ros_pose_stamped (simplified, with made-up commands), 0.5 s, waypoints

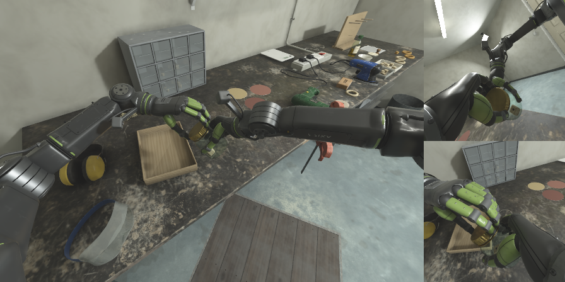R 502 95 157, -22 62 -75, 98 17 -14, 65, tips 15 6 124, 21 86 125, 4 87 125, -13 89 122, -28 89 109. L 503 119 205, -1 -67 -74, 0 74 -67, 58, tips 23 -11 125, 19 -84 125, 2 -84 125, -12 -78 122, -27 -80 109. Camera 106 13 561, 70 11 -70, 15 -99 0
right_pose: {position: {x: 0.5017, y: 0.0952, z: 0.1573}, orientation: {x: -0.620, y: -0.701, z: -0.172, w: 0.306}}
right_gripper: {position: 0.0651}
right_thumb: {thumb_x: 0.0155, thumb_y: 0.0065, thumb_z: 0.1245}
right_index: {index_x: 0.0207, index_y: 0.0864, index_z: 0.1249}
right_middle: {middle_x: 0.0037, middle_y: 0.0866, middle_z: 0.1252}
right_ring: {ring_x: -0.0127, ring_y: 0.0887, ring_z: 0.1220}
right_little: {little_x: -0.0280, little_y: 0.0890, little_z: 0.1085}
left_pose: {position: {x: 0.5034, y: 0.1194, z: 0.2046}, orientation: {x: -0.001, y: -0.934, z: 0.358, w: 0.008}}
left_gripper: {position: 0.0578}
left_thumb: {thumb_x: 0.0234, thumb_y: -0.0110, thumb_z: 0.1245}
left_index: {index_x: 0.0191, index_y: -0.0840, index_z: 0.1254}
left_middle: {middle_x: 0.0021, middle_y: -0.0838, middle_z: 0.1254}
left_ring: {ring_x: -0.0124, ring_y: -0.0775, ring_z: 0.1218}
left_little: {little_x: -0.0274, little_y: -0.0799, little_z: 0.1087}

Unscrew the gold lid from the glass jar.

right_pose: {position: {x: 0.5025, y: 0.0959, z: 0.1585}, orientation: {x: -0.648, y: -0.682, z: -0.213, w: 0.266}}
right_gripper: {position: 0.0502}
right_thumb: {thumb_x: 0.0166, thumb_y: 0.0355, thumb_z: 0.1216}
right_index: {index_x: 0.0205, index_y: 0.0719, index_z: 0.1244}
right_middle: {middle_x: 0.0040, middle_y: 0.0815, middle_z: 0.1244}
right_ring: {ring_x: -0.0124, ring_y: 0.0868, ring_z: 0.1218}
right_little: {little_x: -0.0275, little_y: 0.0851, little_z: 0.1097}
left_pose: {position: {x: 0.5042, y: 0.1213, z: 0.2041}, orientation: {x: 0.369, y: -0.861, z: 0.321, w: 0.141}}
left_gripper: {position: 0.0429}
left_thumb: {thumb_x: 0.0163, thumb_y: -0.0410, thumb_z: 0.1186}
left_index: {index_x: 0.0189, index_y: -0.0652, index_z: 0.1234}
left_middle: {middle_x: 0.0044, middle_y: -0.0713, middle_z: 0.1234}
left_ring: {ring_x: -0.0124, ring_y: -0.0732, ring_z: 0.1208}
left_little: {little_x: -0.0273, little_y: -0.0798, little_z: 0.1087}
